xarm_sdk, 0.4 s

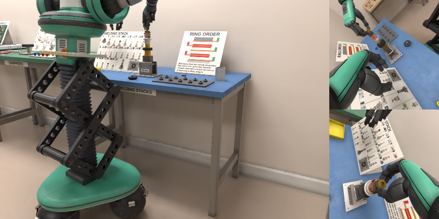R 470 -48 1044, 1 0 -100, 56 83 0, 18, tips 16 31 124, 23 65 125, 7 63 125, -10 43 56, -22 42 51. L 455 216 1041, 0 0 -100, 0 100 0, 36, tips 15 -21 124, 24 -73 126, 6 -72 125, -10 -40 66, -21 -39 60. Base. Camera -790 -1147 1049, 76 58 -30, 61 -79 -1
right.set_servo_cartesian([470.2, -48.5, 1043.9, 179.8, 0.7, 146.2])
right.set_gripper_position(164)
right.move_thumb(16.2, 30.6, 123.7)
right.move_index(23.5, 64.8, 125.1)
right.move_middle(6.6, 63.4, 124.9)
right.move_ring(-9.9, 43.3, 55.5)
right.move_little(-21.8, 41.6, 50.8)
left.set_servo_cartesian([455.1, 216.1, 1041.1, 180.0, -0.1, 179.9])
left.set_gripper_position(320)
left.move_thumb(14.7, -21.2, 124.3)
left.move_index(23.6, -72.6, 125.9)
left.move_middle(5.8, -72.0, 125.2)
left.move_ring(-9.8, -40.3, 65.7)
left.move_little(-21.1, -38.6, 59.6)
base.move(0.0, 0.0, 0.0)

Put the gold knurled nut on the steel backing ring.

right.set_servo_cartesian([468.2, -47.2, 1043.3, 180.0, 0.5, 102.8])
right.set_gripper_position(31)
right.move_thumb(18.0, 40.6, 120.9)
right.move_index(22.7, 60.2, 123.3)
right.move_middle(6.4, 58.4, 123.1)
right.move_ring(-10.1, 43.6, 55.3)
right.move_little(-21.4, 41.6, 50.8)
left.set_servo_cartesian([455.3, 216.2, 1040.2, 180.0, -0.2, 179.8])
left.set_gripper_position(319)
left.move_thumb(14.6, -21.0, 124.3)
left.move_ring(-9.9, -40.4, 65.6)
left.move_little(-20.9, -38.6, 59.6)
base.move(0.0, 0.1, 0.0)
